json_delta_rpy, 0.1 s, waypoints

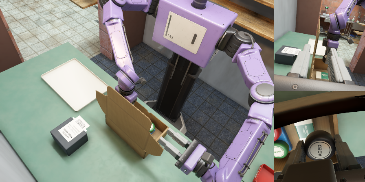R 515 -25 119, 0 -1 -100, -8 -100 1, 56. L 611 231 293, -7 -100 0, -100 7 0, 35. Base. Camera 943 289 886, -54 -33 -77, -62 78 10

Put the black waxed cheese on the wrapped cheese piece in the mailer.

{"right": {"position": {"x": 2.9, "y": 38.1, "z": 0.0}, "rotation": {"roll": 0.6, "pitch": -0.3, "yaw": 0.6}, "grip": 0.58}, "left": {"position": {"x": 0.0, "y": 0.5, "z": 0.4}, "rotation": {"roll": 0.3, "pitch": -0.4, "yaw": -0.2}}, "base": {"forward": -0.2, "left": 0.0, "turn_left": 0.1}}
